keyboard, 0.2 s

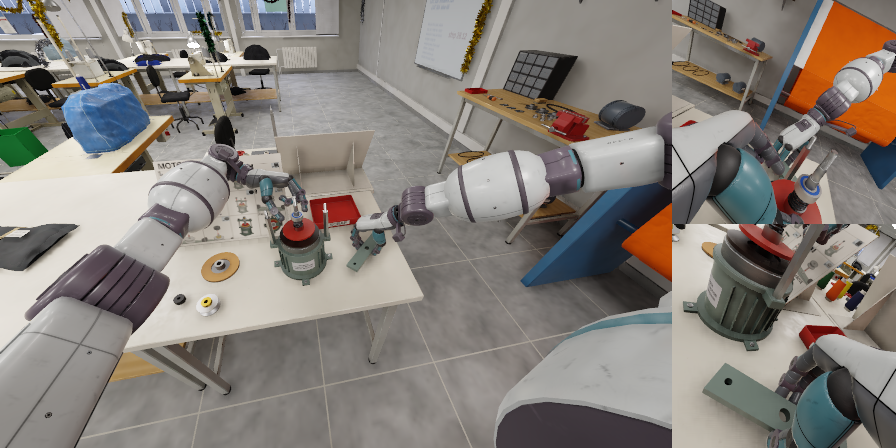R 108 598 525, 0 100 0, -82 0 58, 36, tips 21 29 153, 33 86 154, 9 86 154. L -131 433 524, 47 56 -69, -83 1 -56, 35, tips 22 -20 153, 21 -96 155, 8 -54 93. Camera 631, 0 68 73, 100 0 0

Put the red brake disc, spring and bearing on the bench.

R> x15 thumb 1 -4 1 index 0 2 0 middle 0 3 1 L> d3 f4 s6 x2 thumb 0 -2 0 index 0 2 0
